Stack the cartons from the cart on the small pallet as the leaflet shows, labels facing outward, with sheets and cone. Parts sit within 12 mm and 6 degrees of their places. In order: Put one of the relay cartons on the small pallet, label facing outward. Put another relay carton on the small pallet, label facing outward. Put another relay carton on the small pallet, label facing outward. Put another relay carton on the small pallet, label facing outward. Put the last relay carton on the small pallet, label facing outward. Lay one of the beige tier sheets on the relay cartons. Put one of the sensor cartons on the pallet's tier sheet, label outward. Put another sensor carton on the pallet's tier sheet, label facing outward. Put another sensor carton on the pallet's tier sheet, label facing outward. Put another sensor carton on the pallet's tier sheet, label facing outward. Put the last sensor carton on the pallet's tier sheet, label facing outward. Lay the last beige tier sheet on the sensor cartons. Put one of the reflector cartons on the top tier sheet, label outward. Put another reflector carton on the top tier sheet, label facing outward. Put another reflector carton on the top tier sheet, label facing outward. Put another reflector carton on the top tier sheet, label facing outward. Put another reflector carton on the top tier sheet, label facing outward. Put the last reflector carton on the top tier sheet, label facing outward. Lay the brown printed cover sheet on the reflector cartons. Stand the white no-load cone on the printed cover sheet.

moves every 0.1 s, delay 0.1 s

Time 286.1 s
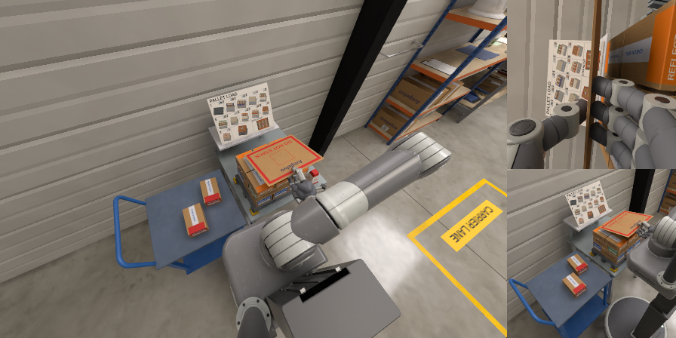C556 R551692370475512596509599490000t500487675i530508677m500508677r470508676e604592315

R486515484501499502500
R492510491
R496505496
hold
hold
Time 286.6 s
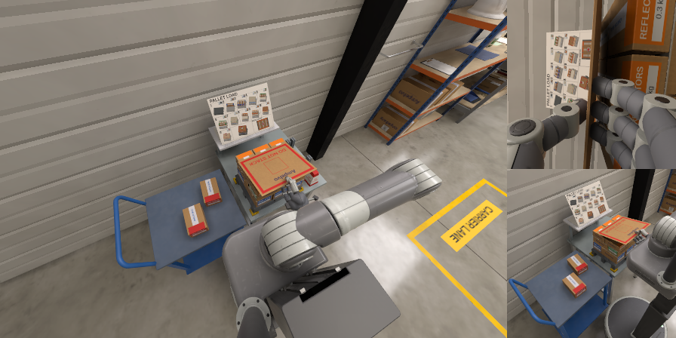C556 R544700362474510596505599491000t500487675i530508677m500508677r470508676e610608309

hold
R500502500500500501500
R500504500
R500508500500501500500
R500511500
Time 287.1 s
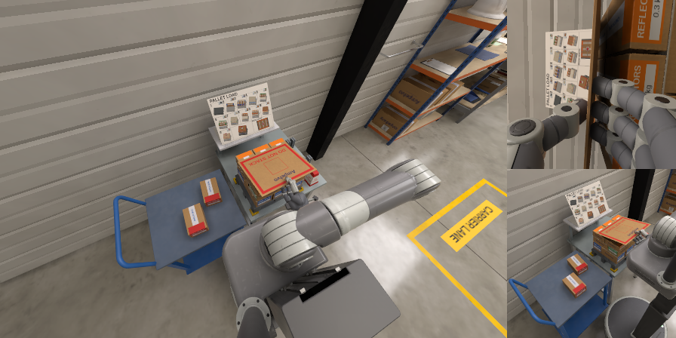C556 R544701362474511596505599490000t500487675i530508677m500508677r470508676e610608310

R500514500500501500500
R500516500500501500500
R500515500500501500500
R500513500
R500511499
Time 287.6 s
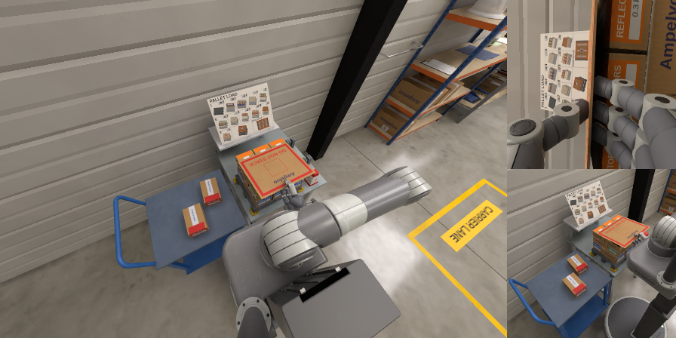C556 R544708362476510596505599490000t500487675i530508677m500508677r470508676e611617309

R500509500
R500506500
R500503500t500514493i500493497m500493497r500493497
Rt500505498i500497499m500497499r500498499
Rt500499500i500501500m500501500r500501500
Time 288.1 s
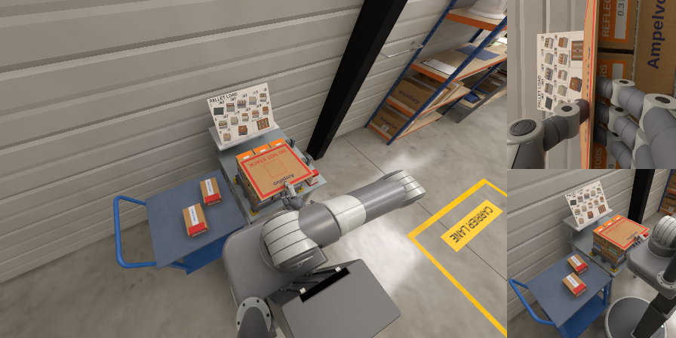C556 R544713362476510597504599490000t500487675i530509678m500508677r470508676e611622309

Rt500498500i500502500m500502500r500502500
Rt500497500i500503500m500503500r500503500
Rt500496500i500504500m500504500r500504500
Rt500495500i500506500m500506500r500506501
Rm500505500r500505501
Rm500504500
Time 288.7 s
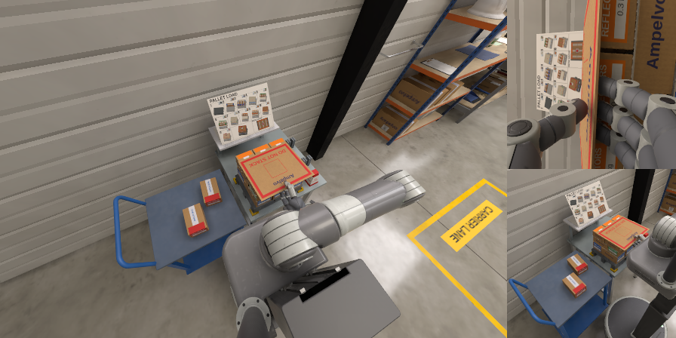C556 R544713362476511596505599490008t500483675i530514678m500514678r470513677e611622309

Rr500502501
hold
hold
R502500497500499500500r500501500
R504500494500498500500
R508500490499496500500
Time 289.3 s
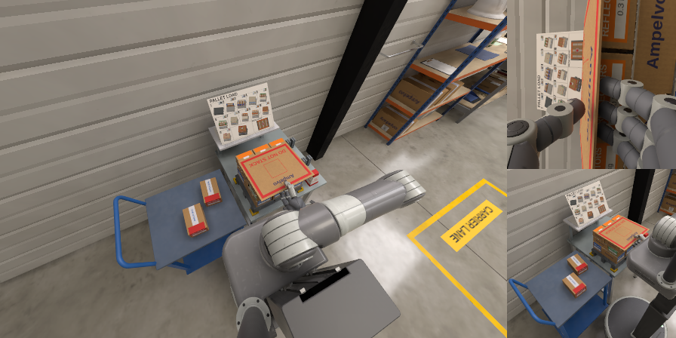C556 R545713362475511596505599490014t500480675i530517678m500517678r470517678e611621309

R511500486499494500500
R512499486499492500500
R512497488498491501500
R510494494498491501500
R506492499499492500500
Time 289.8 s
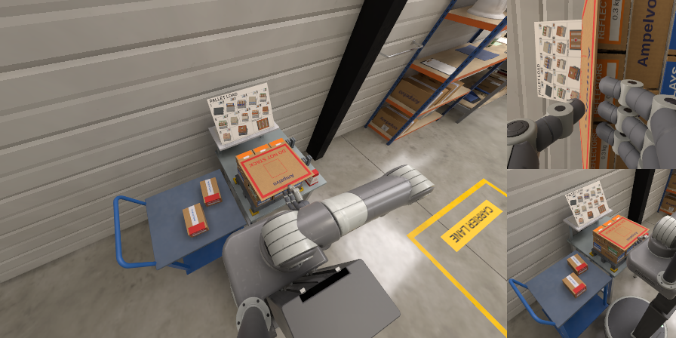C556 R550712355464513592505599489014t500480675i530517678m500517678r470517678e611613310

R503491501499494500500
R502493501499496500500
R499496504
R497498507
R494499511
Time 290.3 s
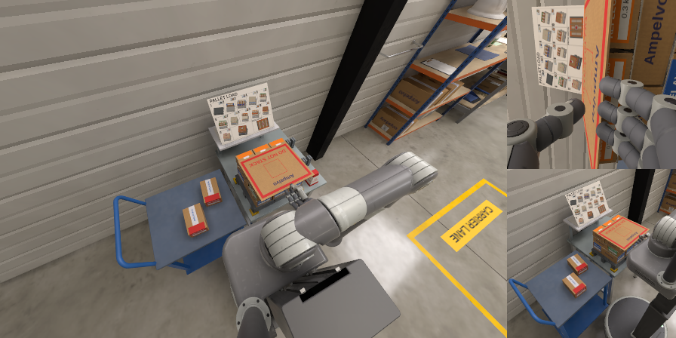C556 R552708355455514588506599487014t500480675i530517678m500517678r470517678e608605314

R492500515
R490500518
R490500518500500500500
R492500515
R494500512
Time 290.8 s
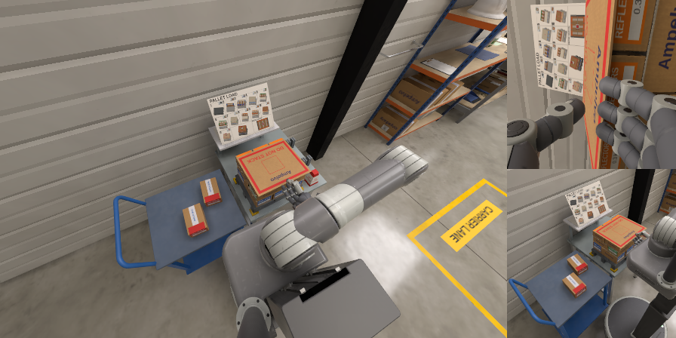C556 R547708363455514588506599487014t500480675i530517678m500517678r470517678e605605320

R496500508
R498500504
hold
hold
R501500498
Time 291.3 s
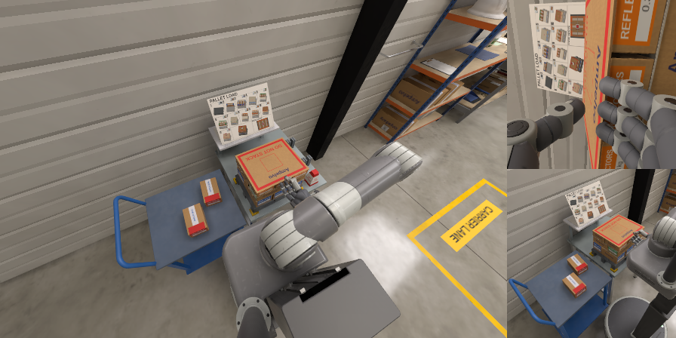C556 R546708367455514588506599487014t500480675i530517678m500517678r470517678e603605323

R502500496
hold
hold
hold
R504500498500499498500t500495500i500505500m500505500r500505500
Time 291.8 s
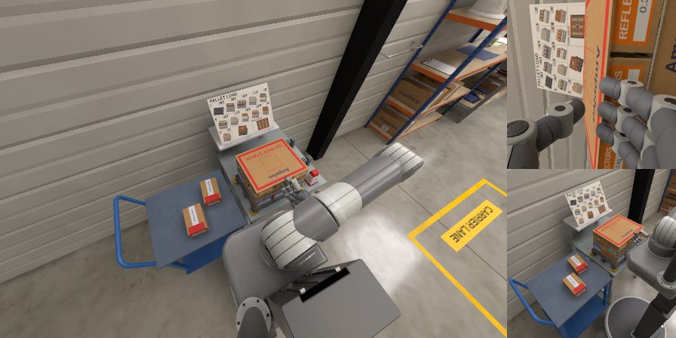C556 R546708366455514588506599487014t500480675i530517678m500517678r470517678e604605322

R510501497500498495500t500487500i500514500m500513500r500513500
R517503496499495490500t500479500i500518500m500518500r500518500
R524505496498492485500t500474500i500520500m500524500r500520500
R533509497496489480500t500472500i500523501m500528500r500523501
R540514499496486476500t500479500i500523500m500522500r500522500
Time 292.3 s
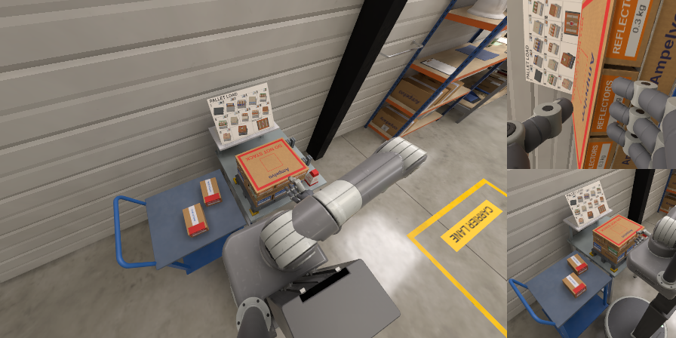C556 R553710364451522584521597487049t500462676i530534678m500535678r470534678e601598323

R542518504495484473500i500516500m500513500r500516500
R543520508495482472500
R543521513495481472500
R543522516494481472500
R543522520494482473500
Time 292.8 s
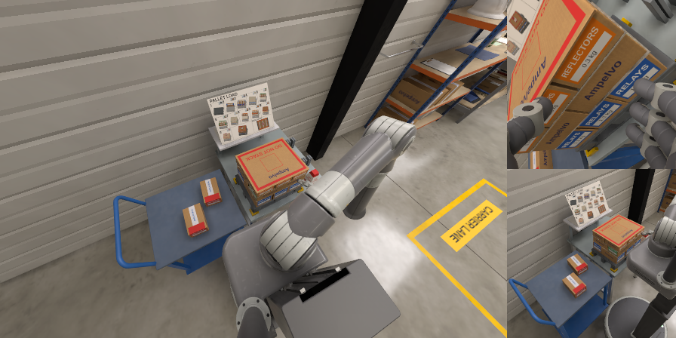C556 R576720366446554565568574495091t500442676i530556678m500556678r470556678e590588333

R543523524494482473500
R541523529495482473500
R539522533495482474500
R536523538496483475500
R532522542497484477500
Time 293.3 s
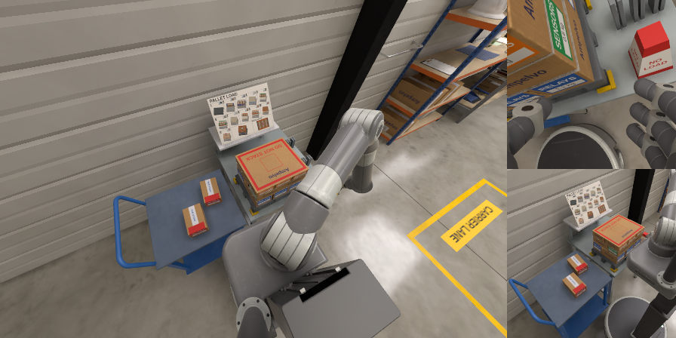C556 R599733380461582542592534519091t500442676i530556678m500556678r470556678e577591347

R525521543498486480500
R518520542499489483500
R512518537500491487500
R506514530500493491500
R503510520500496494500
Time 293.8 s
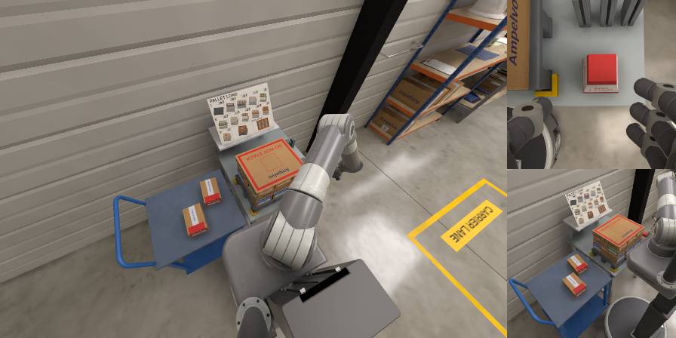C556 R613744401481593531591505542091t500442676i530556678m500556678r470556678e568604357

R500507512501498497500
R500504505
hold
hold
hold
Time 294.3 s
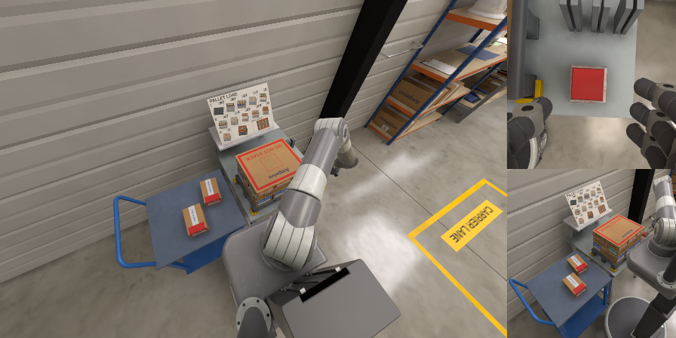C556 R614747408484594531589500546091t500442676i530556678m500556678r470556678e566609359

R498502499t500504500i500496500m500496500r500496500
R497506499500499500500m500495500
R496513501500498500500t500501500i500500499m500500499r500500499
R496518504t500504500i500499500m500499500r500499500
R496523506t500502500i500498500m500499500r500498500
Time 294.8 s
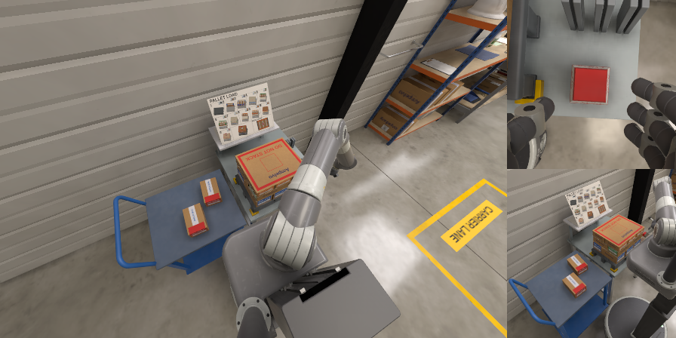C556 R613750408484594531588500547085t500444676i530553678m500553678r470553678e566611359

R495526508t500503500i500498500m500497500r500498500
R495528509t500501500i500498500m500498500r500498500
R496526508m500499500
R496521506
R497516505
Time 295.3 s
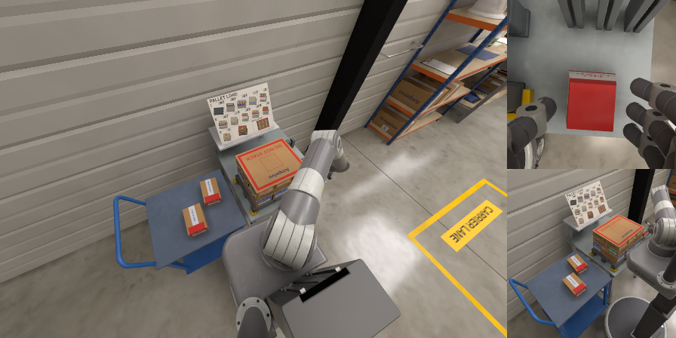C556 R611764412483594530588501548082t500447676i530552678m500552678r470552678e566624359

R498510504
R499506502t500504500i500496500m500496500r500496500
R500503501t500512500i500488500m500488500r500488500
Rt500512500i500488500m500488500r500488500
Rt500512500i500488500m500488500r500488500
